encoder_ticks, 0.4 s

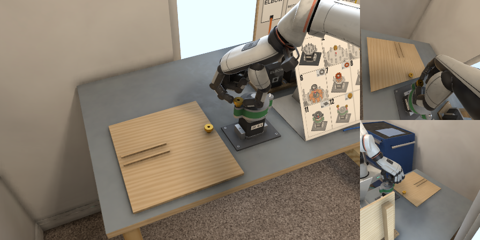R joints 26 1 104 17 69 -90, 570 -111 119, 0 -1 -100, 86 51 0, 10, tips 24 44 155, 25 88 156, 9 61 105, -14 57 94, -31 56 84. Torso joints 300. Camera 107 315 635, 65 -35 -67, -53 -85 -7
2340,2054,3228,2237,2829,1024,10,24,44,155,25,88,156,9,61,105,-14,57,94,-31,56,84,300

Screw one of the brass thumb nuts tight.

2278,1961,3326,2137,2606,1497,1,27,66,145,28,69,147,9,61,96,-14,57,87,-29,57,78,300
